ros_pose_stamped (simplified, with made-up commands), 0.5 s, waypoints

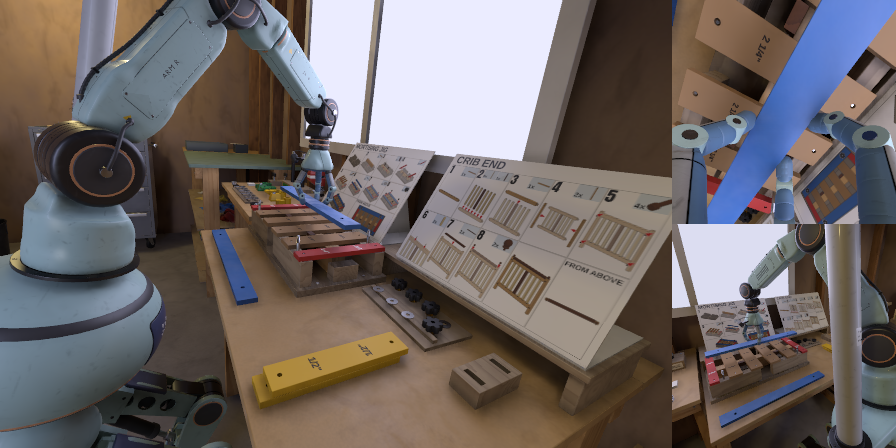R 446 213 149, -1 0 -100, 100 1 -1, 54, tips 0 -38 147, 29 17 146, -29 17 146. Base. Camera 88 -610 340, 45 85 -28, 89 -45 8
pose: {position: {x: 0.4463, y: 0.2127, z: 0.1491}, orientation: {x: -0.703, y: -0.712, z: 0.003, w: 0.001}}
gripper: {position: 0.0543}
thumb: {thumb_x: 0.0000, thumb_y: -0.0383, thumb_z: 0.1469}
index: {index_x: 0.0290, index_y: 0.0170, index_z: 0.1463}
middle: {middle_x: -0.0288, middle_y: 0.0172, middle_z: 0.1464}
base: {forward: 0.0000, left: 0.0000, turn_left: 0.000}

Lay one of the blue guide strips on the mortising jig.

pose: {position: {x: 0.5347, y: 0.2211, z: 0.1307}, orientation: {x: -0.703, y: -0.711, z: 0.000, w: -0.002}}
gripper: {position: 0.0392}
thumb: {thumb_x: 0.0000, thumb_y: -0.0288, thumb_z: 0.1447}
index: {index_x: 0.0262, index_y: 0.0109, index_z: 0.1449}
middle: {middle_x: -0.0267, middle_y: 0.0112, middle_z: 0.1453}
